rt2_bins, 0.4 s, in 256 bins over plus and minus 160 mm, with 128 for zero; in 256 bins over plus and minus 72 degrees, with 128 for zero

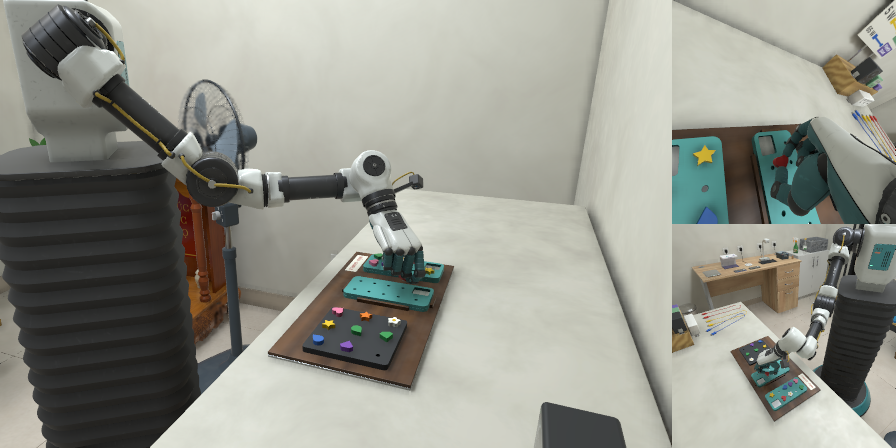R 577 -365 40, 0 0 -100, 23 -97 0, 7, tips 18 31 106, 19 62 108, 6 45 63, -10 42 56, -22 41 51. Base. Camera 244 -1144 452, 23 91 -33, 97 -25 0

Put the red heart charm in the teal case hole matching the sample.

0 128 130 123 128 128 120 255 128 127 128 128 128 129 128 128 129 128 128 128 128 128 129 128 128 128
